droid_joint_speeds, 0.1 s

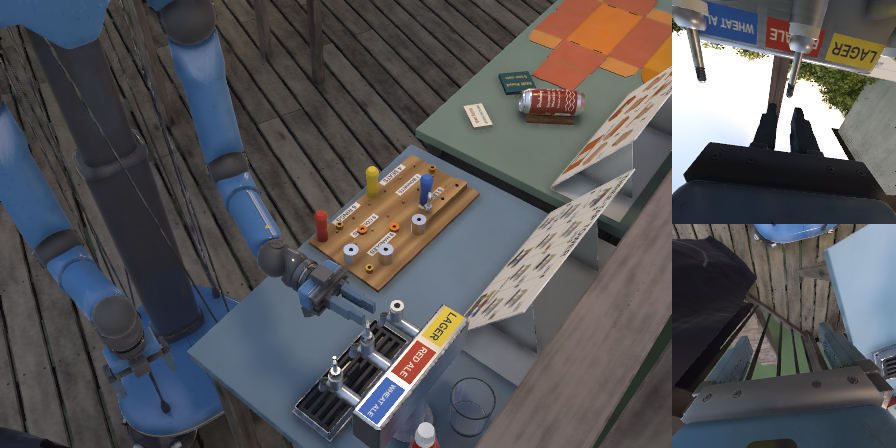R joints -7 9 105 0 -114 7, 477 -165 143, 0 0 -100, 0 100 0, 94. L joints -9 7 95 -75 -28 72, 683 228 304, 95 32 5, -32 95 0, 22. Torso joints 820. Base. Camera 1244 -154 1341, -56 33 -76, 54 84 -4

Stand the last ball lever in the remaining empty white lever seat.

[0.00, 0.01, 0.04, 0.00, -0.05, 0.00, 0.00, 0.00, 0.00, 0.06, 0.11, -0.01, -0.13, 0.76, -0.013, 0.000, 0.000, 0.00]
